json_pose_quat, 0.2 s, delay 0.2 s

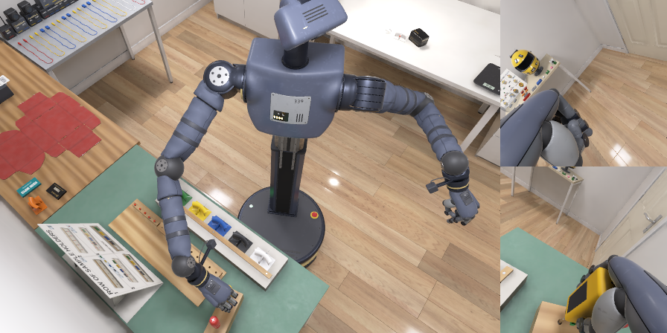R 619 -130 200, -9 14 -99, 47 88 8, 34, tips 1 18 123, 21 65 125, 4 69 126, -13 70 122, -28 87 110. L 302 566 343, 0 0 -100, -75 -67 0, 0, tips 21 -44 80, 18 -47 124, 6 -44 74, -10 -40 66, -22 -38 60. Base. Camera 897 37 1444, -53 -12 -84, -17 98 -3
{"right": {"position": [0.619, -0.130, 0.200], "rotation": [0.062, -0.241, -0.967, -0.058], "gripper": 0.034, "thumb": [0.001, 0.018, 0.123], "index": [0.021, 0.065, 0.125], "middle": [0.004, 0.069, 0.126], "ring": [-0.013, 0.070, 0.122], "little": [-0.028, 0.087, 0.110]}, "left": {"position": [0.302, 0.566, 0.343], "rotation": [0.001, -0.913, 0.409, -0.002], "gripper": 0.000, "thumb": [0.021, -0.044, 0.080], "index": [0.018, -0.047, 0.124], "middle": [0.006, -0.044, 0.074], "ring": [-0.010, -0.040, 0.066], "little": [-0.022, -0.038, 0.060]}, "base": [0.000, 0.000, 0.000]}

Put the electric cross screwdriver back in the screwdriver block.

{"right": {"position": [0.619, -0.130, 0.164], "rotation": [0.060, -0.241, -0.967, -0.057], "gripper": 0.019, "thumb": [0.008, 0.061, 0.108], "index": [0.020, 0.044, 0.117], "middle": [0.004, 0.053, 0.121], "ring": [-0.012, 0.061, 0.120]}, "left": {"position": [0.301, 0.566, 0.343], "thumb": [0.022, -0.044, 0.080], "index": [0.017, -0.049, 0.125], "middle": [0.006, -0.043, 0.074], "ring": [-0.010, -0.040, 0.067], "little": [-0.023, -0.039, 0.060]}}
